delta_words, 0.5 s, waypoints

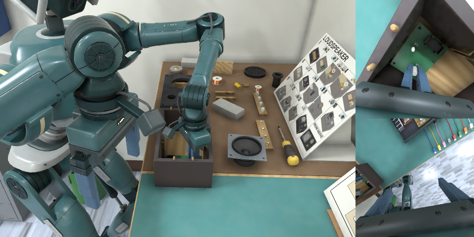R -100 347 351, 0 100 0, -38 0 -93, 110. L 44 610 673, 0 100 0, -39 0 92, 11. Base. Camera 656, 0 57 82, 100 0 0

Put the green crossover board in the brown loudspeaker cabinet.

L down 10 close 11 B500500500
